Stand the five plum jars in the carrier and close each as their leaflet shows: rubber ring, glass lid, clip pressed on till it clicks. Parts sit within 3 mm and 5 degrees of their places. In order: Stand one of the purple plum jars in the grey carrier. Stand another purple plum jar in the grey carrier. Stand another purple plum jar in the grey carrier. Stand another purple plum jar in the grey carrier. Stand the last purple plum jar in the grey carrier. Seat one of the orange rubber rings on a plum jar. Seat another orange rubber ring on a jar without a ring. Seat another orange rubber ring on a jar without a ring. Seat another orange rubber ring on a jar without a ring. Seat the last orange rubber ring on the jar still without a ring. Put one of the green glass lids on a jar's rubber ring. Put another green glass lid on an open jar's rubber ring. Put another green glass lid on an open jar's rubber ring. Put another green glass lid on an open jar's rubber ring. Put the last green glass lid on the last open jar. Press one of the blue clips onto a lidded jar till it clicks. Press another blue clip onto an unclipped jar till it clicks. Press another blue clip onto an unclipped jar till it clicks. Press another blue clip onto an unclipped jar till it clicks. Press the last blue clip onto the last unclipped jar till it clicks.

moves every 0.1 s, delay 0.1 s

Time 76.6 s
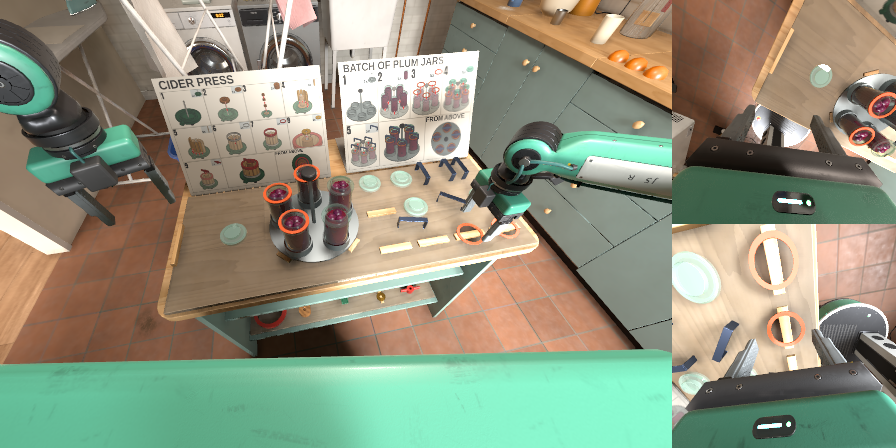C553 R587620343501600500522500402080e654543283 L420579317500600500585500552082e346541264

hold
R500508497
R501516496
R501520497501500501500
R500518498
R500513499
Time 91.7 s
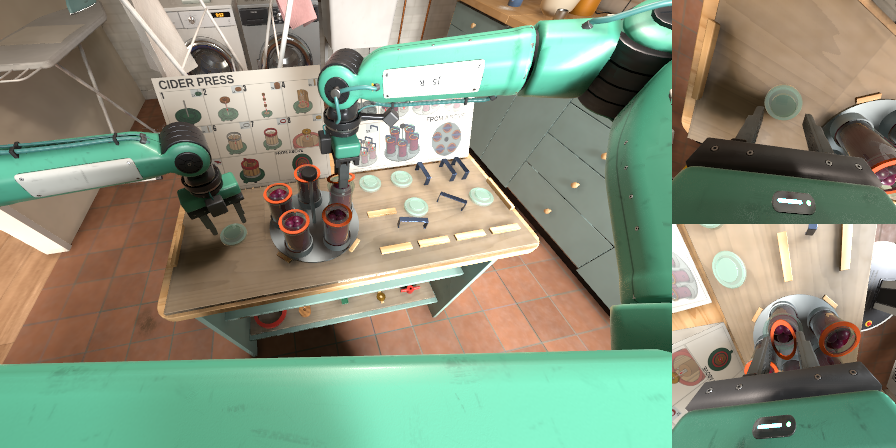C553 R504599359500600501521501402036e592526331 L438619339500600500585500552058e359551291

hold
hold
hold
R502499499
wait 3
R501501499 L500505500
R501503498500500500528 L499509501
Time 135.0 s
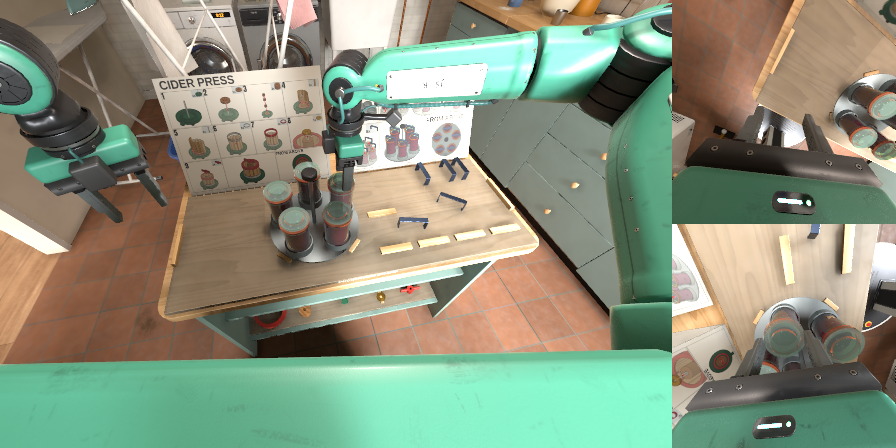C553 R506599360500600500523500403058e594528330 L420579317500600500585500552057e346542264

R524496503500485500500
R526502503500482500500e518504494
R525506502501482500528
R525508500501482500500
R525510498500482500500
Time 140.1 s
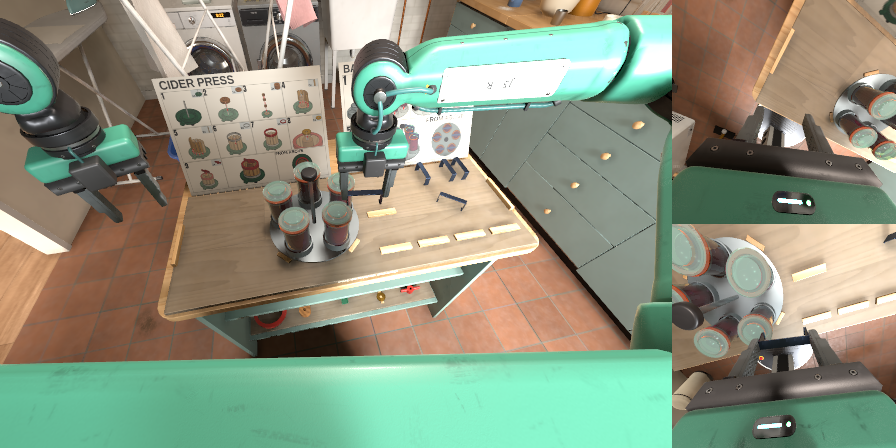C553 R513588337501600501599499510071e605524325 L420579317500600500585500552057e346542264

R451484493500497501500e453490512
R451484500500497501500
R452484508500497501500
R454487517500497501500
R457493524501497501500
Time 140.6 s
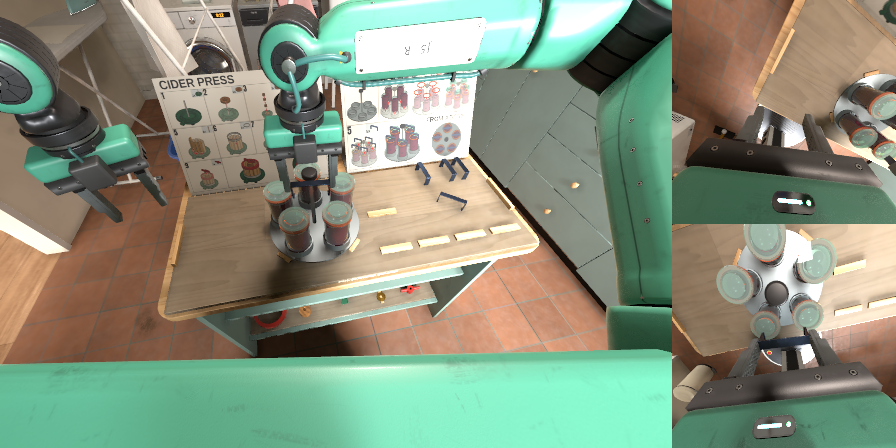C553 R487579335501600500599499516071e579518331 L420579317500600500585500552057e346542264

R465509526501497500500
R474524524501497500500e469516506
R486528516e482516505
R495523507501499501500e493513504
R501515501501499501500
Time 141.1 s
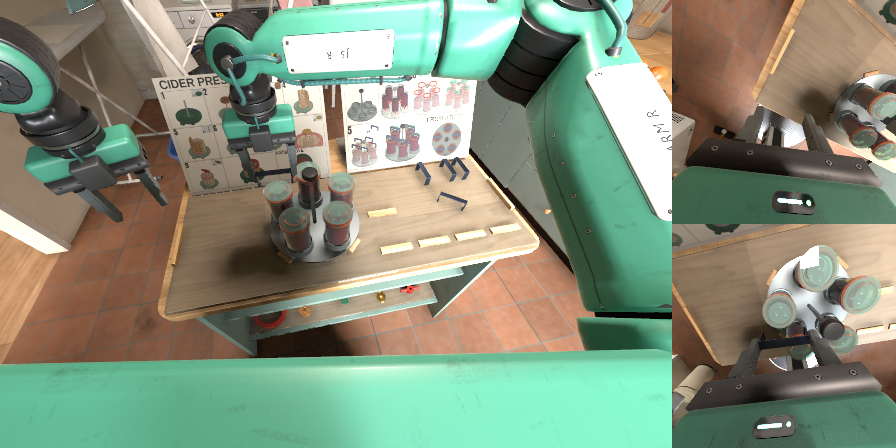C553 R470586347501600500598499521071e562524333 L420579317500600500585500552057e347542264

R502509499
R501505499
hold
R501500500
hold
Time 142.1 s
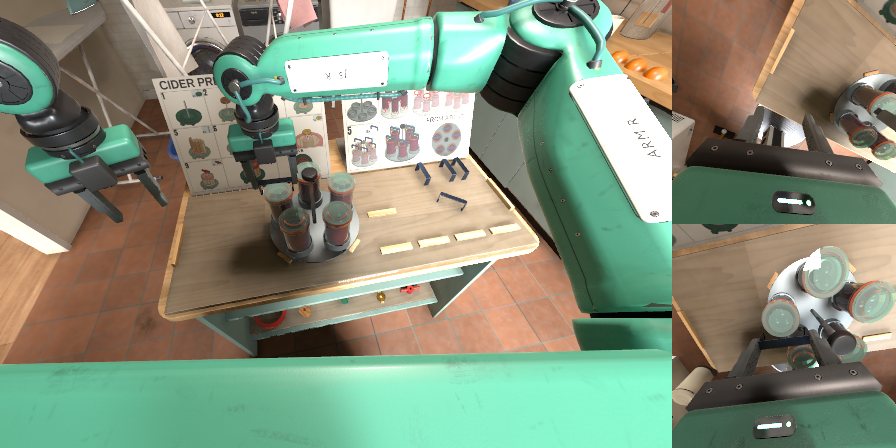C553 R469592348501600501598499522071e561527334 L420579317500600500585500552057e346542264

R500514500
R500509503
R499503507
R499500509
R499500508
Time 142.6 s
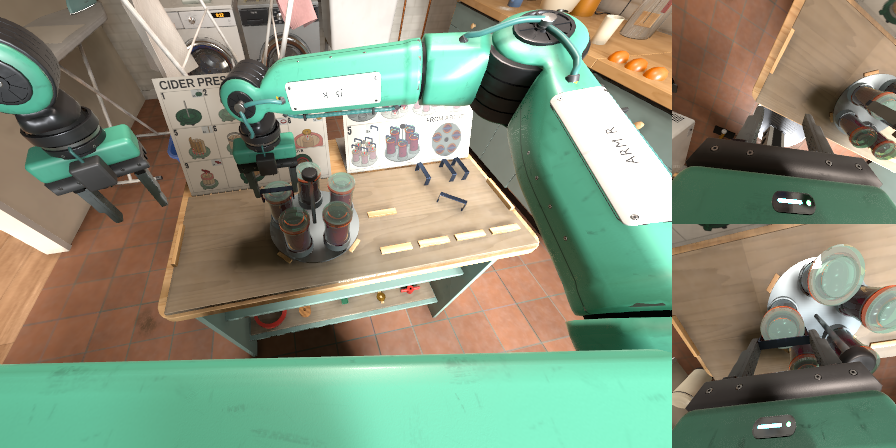C553 R468599349501600501598499522071e559531335 L420579317500600500585500552057e346542264

R500501505
R501503501
R501506499
R501511499
R501512499
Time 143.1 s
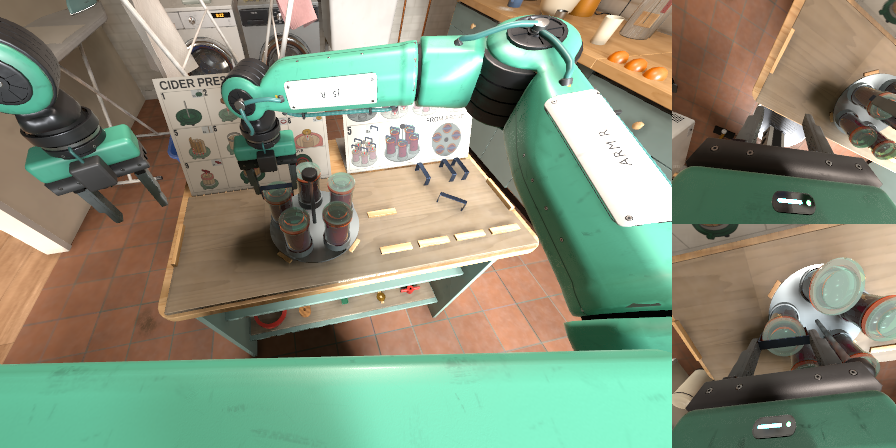C553 R468600352500600501598500522071e559532336 L420579317500600500585500552057e346542265

R501512500
R501510500
R501506499
R501500499
R501494499
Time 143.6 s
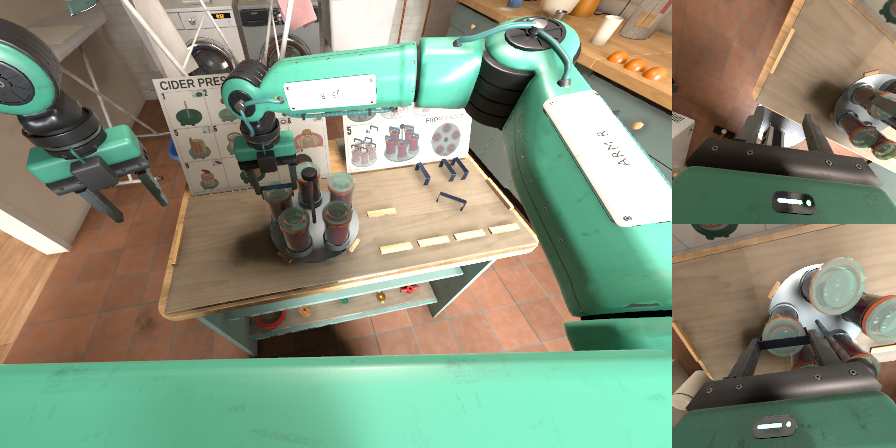C553 R467600352500600501598499521071e558533336 L420579317500600500585500552057e346542265

R501492499
R501492499
hold
hold
hold
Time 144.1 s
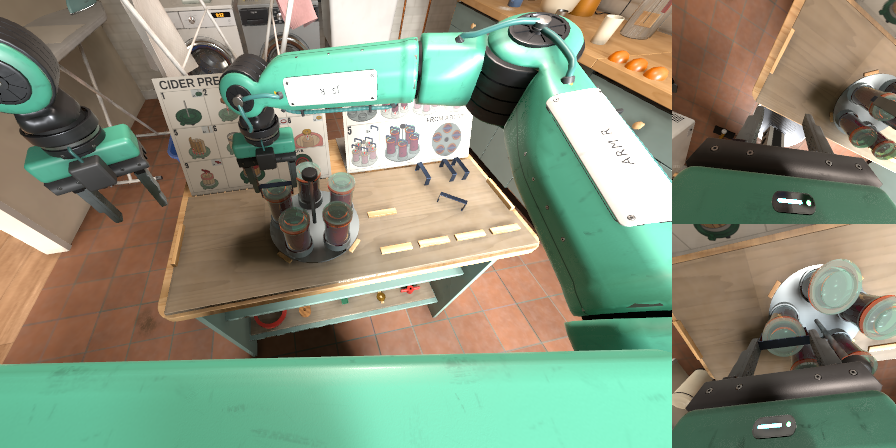C553 R468598352501600501598499522071e559532335 L420579317500600500585500552057e346542264

R501502499
R501505498
R501504498
R501501499500500500510
hold
hold
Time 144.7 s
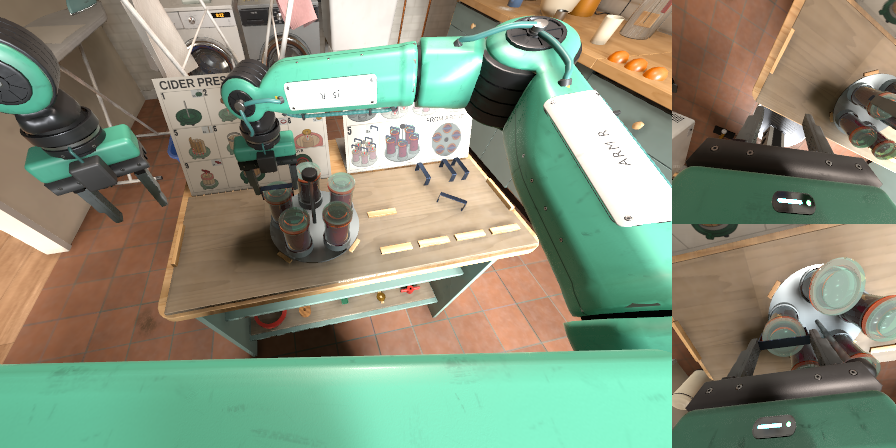C553 R468600352501600501598499522081e559533336 L420579317500600500585500552057e346542264

hold
R501497499
R501485499
R502472500e500484496
R504461505500502500500
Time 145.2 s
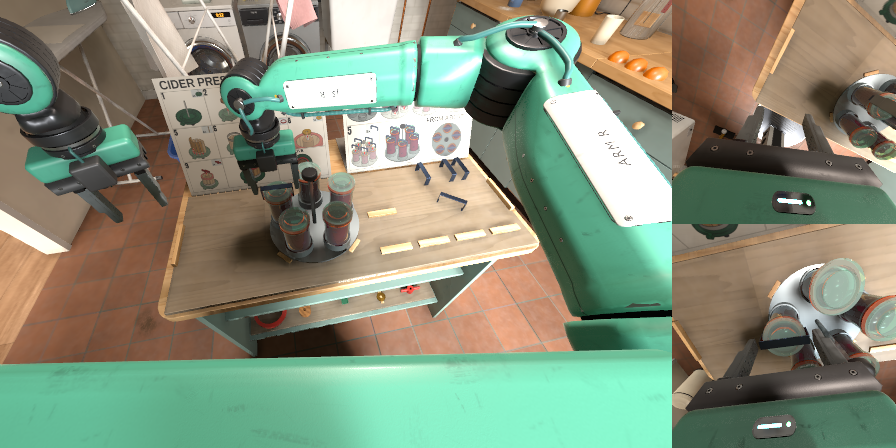C553 R468598352501600500598499522081e559532335 L420579317500600500585500552057e346542264

R508458512500505501500
R516473526500510501500
R523493538500515500505
R528506543500517500500
R530510543500518500500
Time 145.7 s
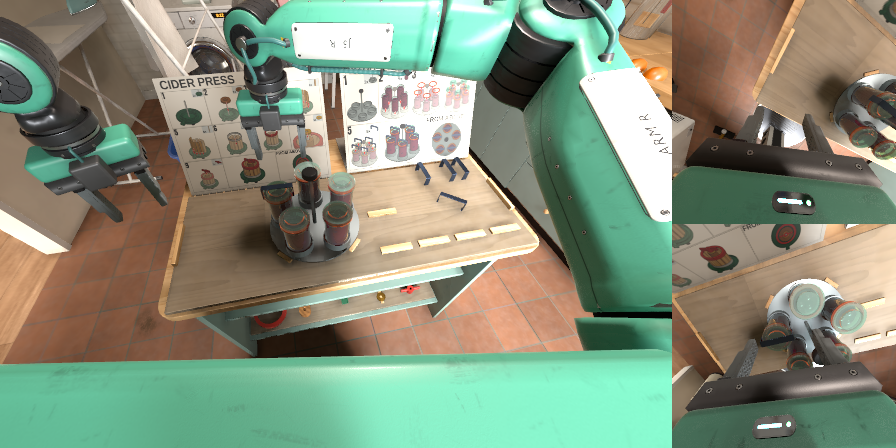C553 R473584363500600500600500508086e562525334 L420579317500600500585500552057e346542265

R532511539501518500500
R533510536501518500500
R535510533501518500500
R536510530500519500500
R538510527500519500500e514505500
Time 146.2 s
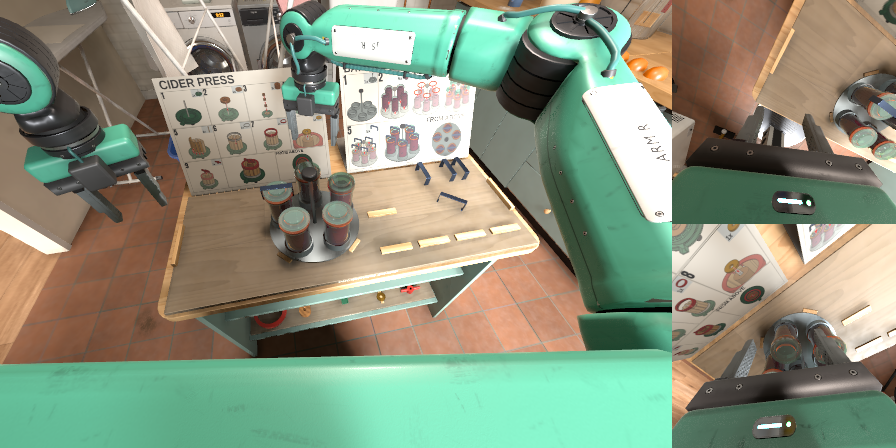C553 R490589384500600500597500474086e570530335 L420579317500600500585500552057e346542264

R539509524501518500500
R540508520501518500500
R542509517500518500500
R543509514500518500500
R544510511500518500500
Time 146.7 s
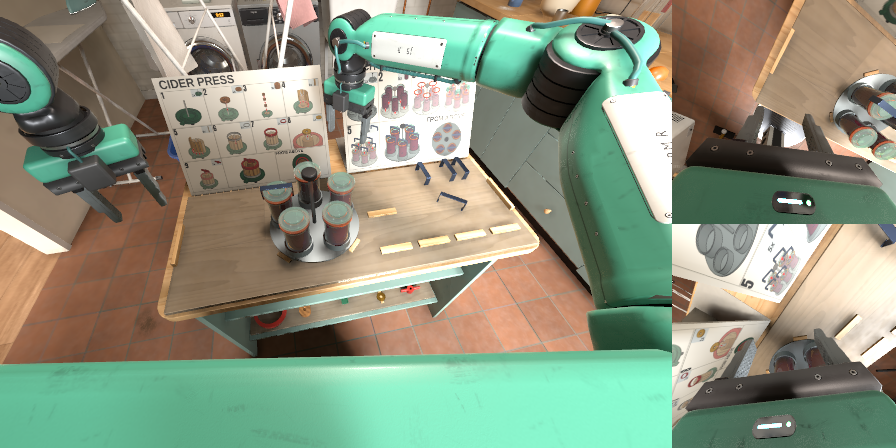C553 R511595397500600500582500443086e580533335 L420579317500600500585500552057e346542264

R546511507500519500500
R547511504501519500500
R549514501501518500500
R550517498500518500500e531504490
R550519495500517500500e531505489
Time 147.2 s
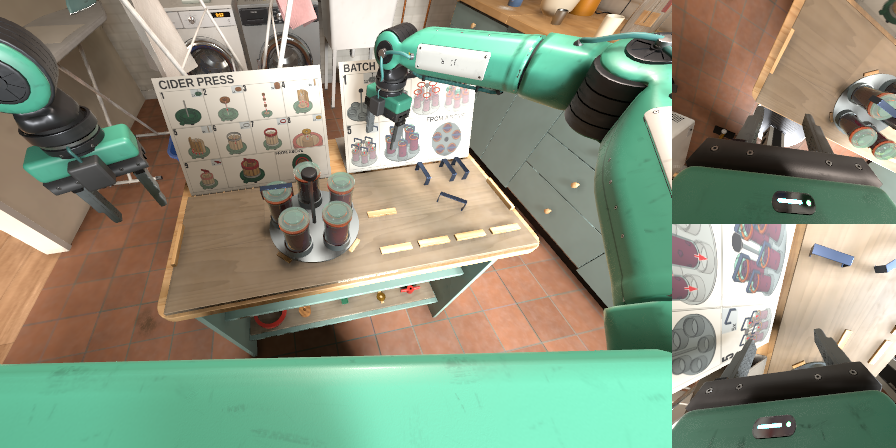C553 R535602401500600501558501419086e597536331 L420579317500600500585500552057e346542264

R548520493500517500500
R547523490500516500500
R545522489500515500500
R534518491500511500500
R521514493500507500500
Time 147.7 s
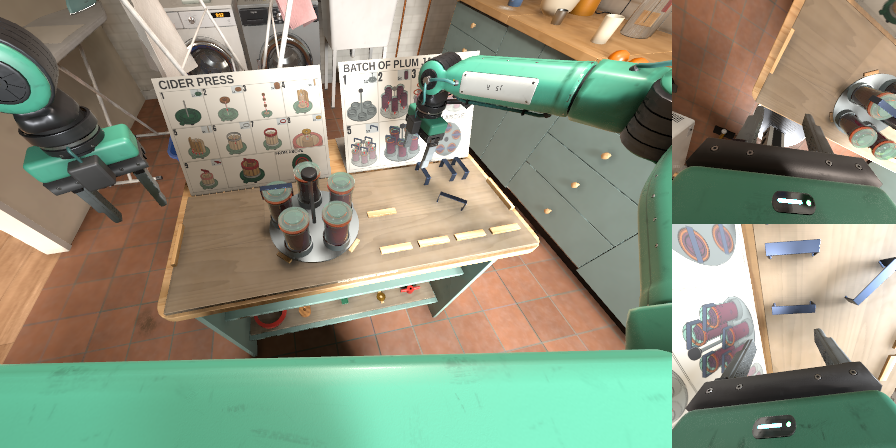C553 R560613398501600501530501405086e615539324 L420579317500600500585500552057e346542264

R510508496500503500500
R504502498
hold
R501499499
hold
hold
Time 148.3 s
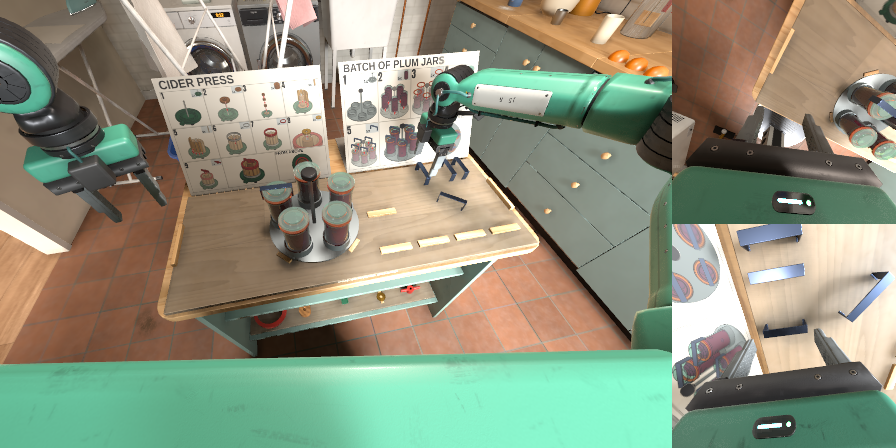C553 R566618397501600501524501403086e619541322 L420579317500600500585500552057e346542264

R503505499500502500500
R505510498500503500500
R504513498
R501512498
R500509499
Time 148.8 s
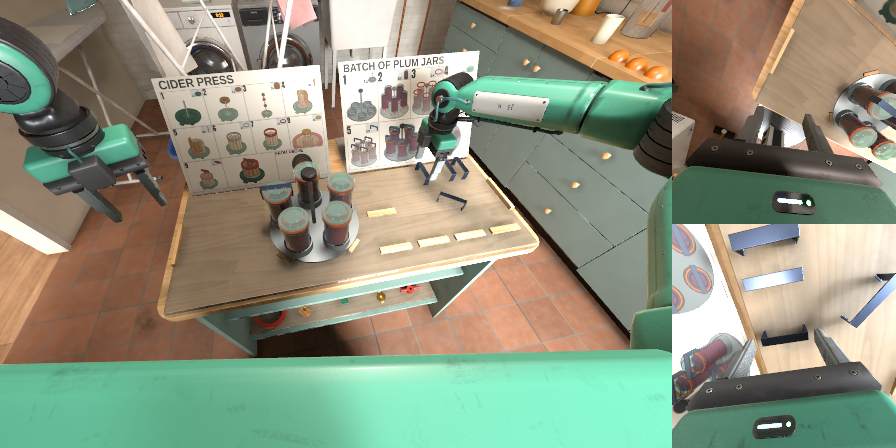C553 R567622396501600501522500402086e619543322 L420579317500600500585500552057e346542264

R500506499
R500503499
R500502499
hold
R501499499500500501460
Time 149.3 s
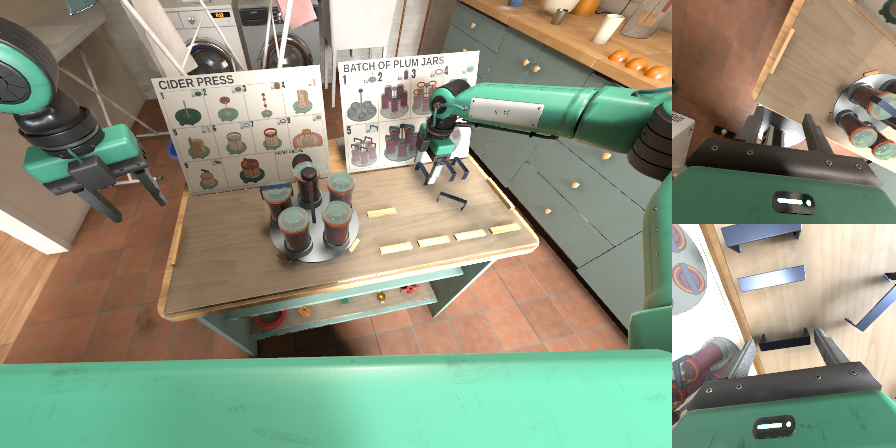C553 R567625396501600501522500402086e619545322 L420579317500600500585500552057e346542264

R501499499500500501460
R501499499500500500465
hold
R499493497500499500500
R497482493500497500500
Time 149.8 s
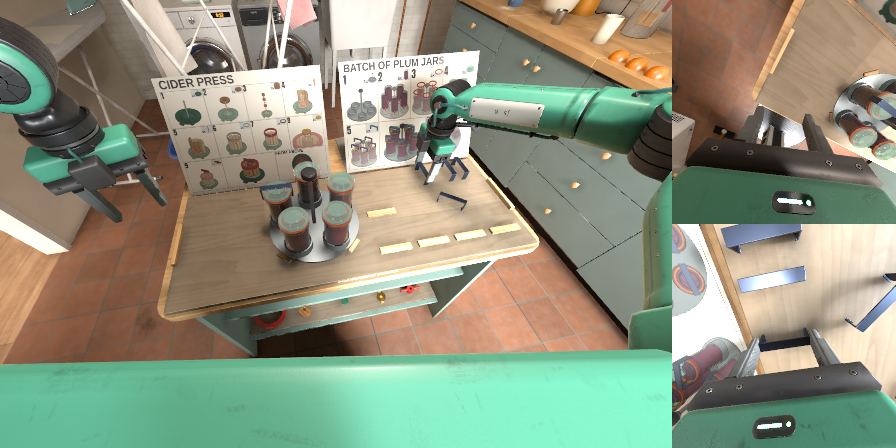C553 R567625396500600500522500402071e619545322 L420579317500600500585500552057e346542264

R492473484500493500500e505483494
R485471473500487500500
R479474465500483500500
R477478463500482500500
R474480463499482500500
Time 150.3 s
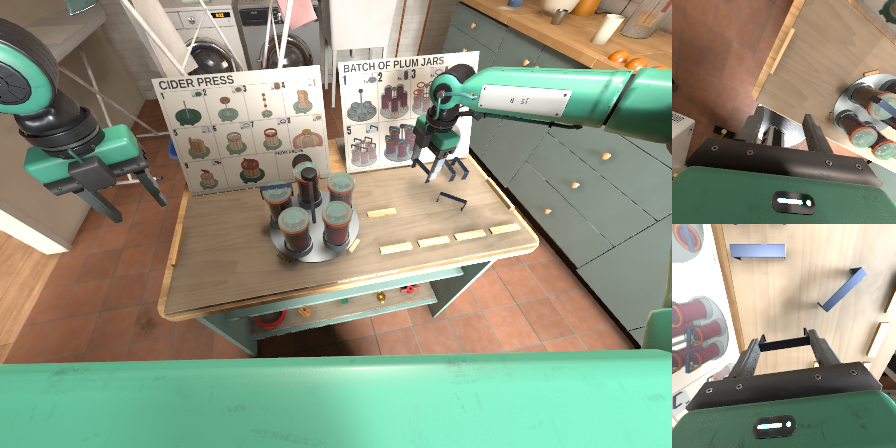C553 R560612384500600501542501409071e623538318 L420579317500600500585500552057e346542264

R473480463499482500500
R471481464499482500500
R470480466500482500500e494487501
R468481467500482500500
R467480469499482500500
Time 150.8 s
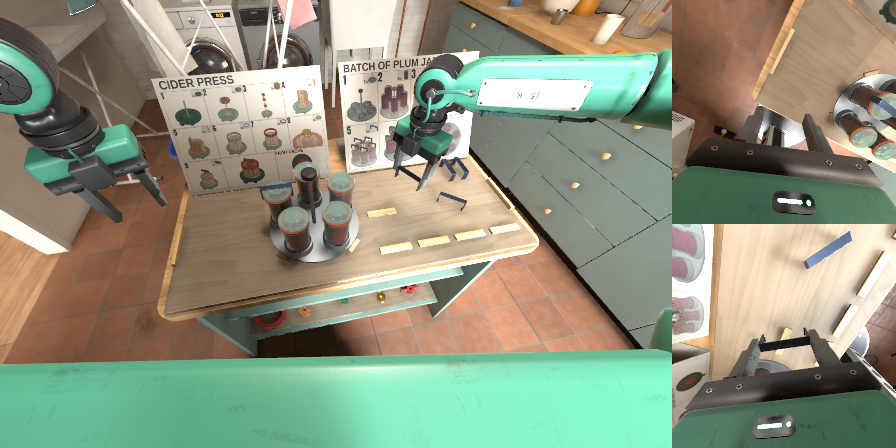C553 R545602366500600501569501428071e623531316 L420579317500600500585500552057e346542264

R466481471499482500500
R465480473500483500500
R463480474500483500500e476487511
R462480476500482500500e473487512
R461481479500482501500e471489512
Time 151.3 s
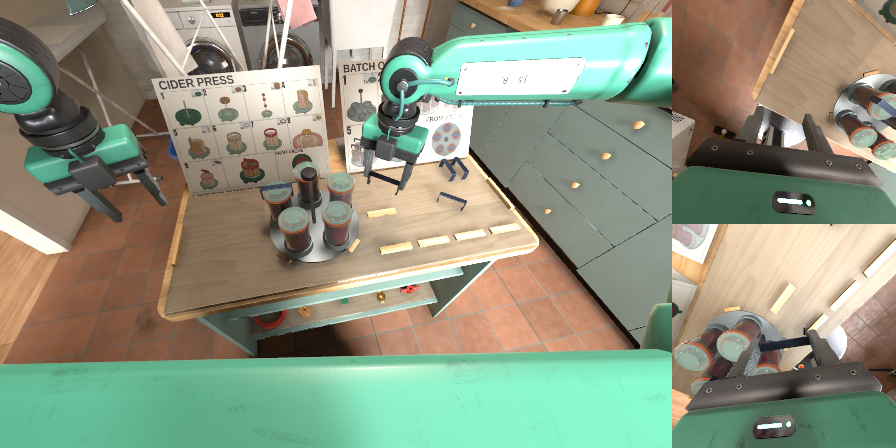C553 R526592351501600501589500454071e614525320 L420579317500600500585500552057e346542264

R460481481500482501500e469490512
R459482482499482500500e465491513
R457484484500482500500e462493513
R456491486500482500500e460496513
R455499487500482500500e458501513
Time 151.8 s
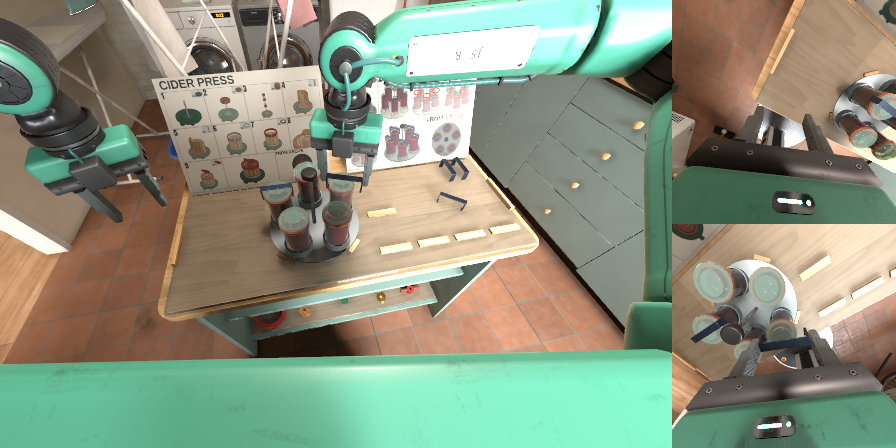C553 R503583342500600501599500487071e597519326 L420579317500600500585500552057e346542264

R455507489500482501500e457506513
R456512492500482501500
R463513494500485501500
R473511495500489500500
R485508497501494500500
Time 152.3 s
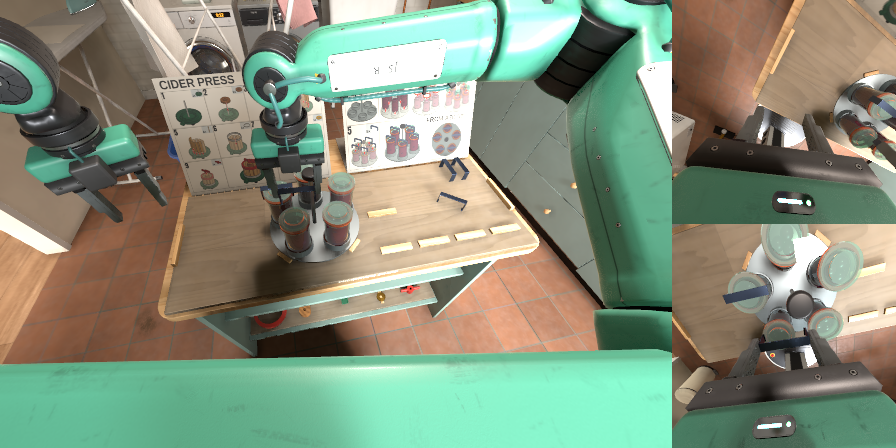C553 R481588337500600500598500517071e575522332 L420579317500600500585500552057e346542264

R495507499
R501506499500499501500
R502503499
hold
hold
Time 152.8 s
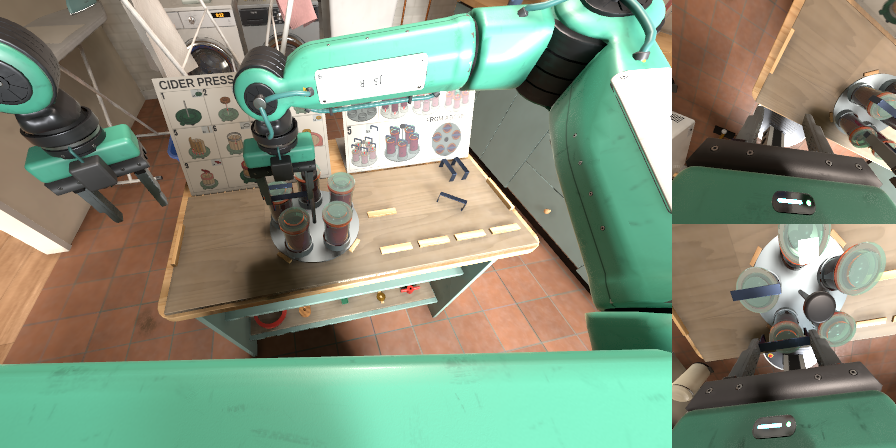C553 R478591337500600500598500522071e571524333 L420579317500600500585500552057e346542264

hold
hold
hold
R502508497
R502517496
R502519497
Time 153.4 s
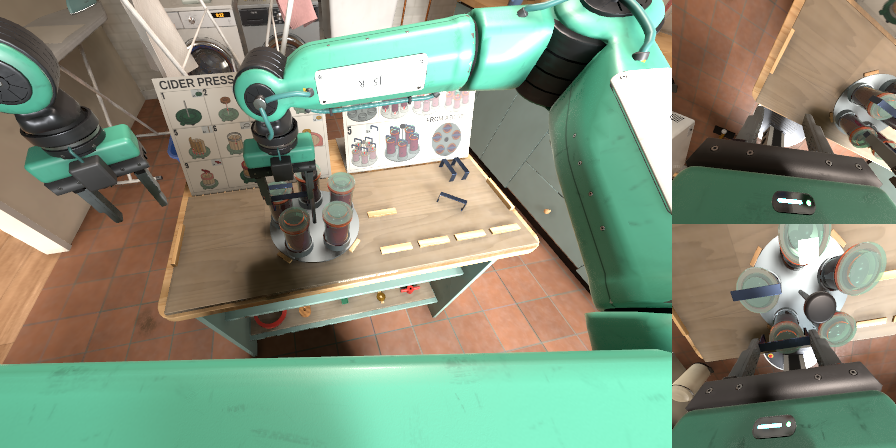C553 R478592337500600500598500522071e571525334 L420579317500600500585500552057e346542264

R501515497
R502509493
R503503490
R503500490
R503500491e499496499
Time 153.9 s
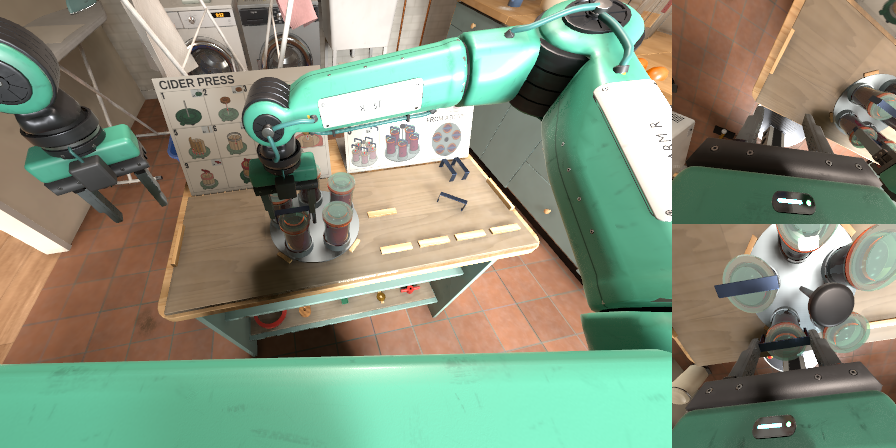C553 R479599334500600500598500522071e571528335 L420579317500600500585500552057e346542264

R502501494e499497499
R501503497e498501500
R501507498e498507502
R501510498
R501512498
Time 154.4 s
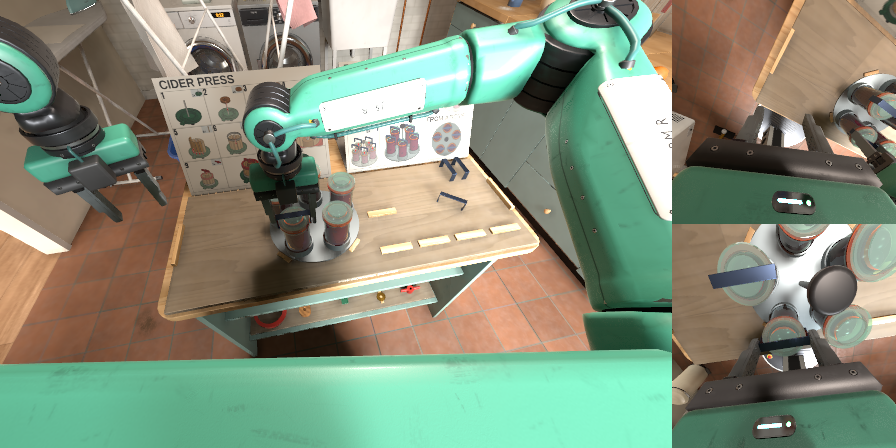C553 R479600332500600501598500521071e571527334 L420579317500600500585500552057e346542264

R501512498
R501510497
R501506497
R501500497
R501494497
